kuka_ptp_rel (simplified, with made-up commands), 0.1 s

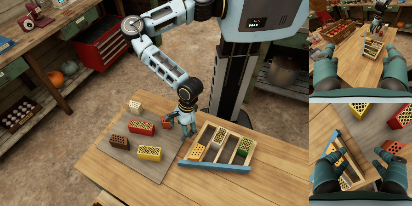R joints 73 75 -97 119 -117 75 20, 399 -341 126, 9 -16 -98, -87 -49 0, 61, tips 19 -39 131, 19 39 131, -19 39 131, -19 -39 131. L joints 34 37 -16 92 107 -82 24, 515 132 341, 8 -93 -36, -99 -4 -12, 112, tips 19 66 131, 19 -66 131, -19 -66 131, -19 66 131. Torso joints 771. Base. Camera 831 -352 824, -64 -11 -76, -3 99 -13

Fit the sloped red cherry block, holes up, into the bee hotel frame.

R: PTP_REL {A1 -0.91, A2 1.85, A3 -0.26, A4 1.85, A5 -1.82, A6 2.74, A7 7.11}
R: GRIP(62.0)
